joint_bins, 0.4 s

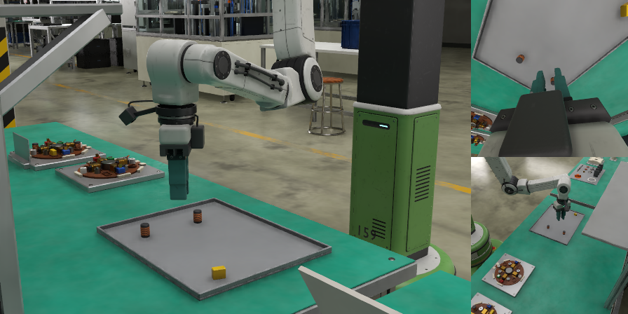R joints -73 15 52 99 -12 -108 -122, 719 149 92, 0 0 -100, 64 77 0, 22. Torso joints 603. Base. Camera 1264 1004 411, -60 -76 -25, -78 62 -1

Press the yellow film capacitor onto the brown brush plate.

145 165 98 75 109 145 113 59 127 128 128 128
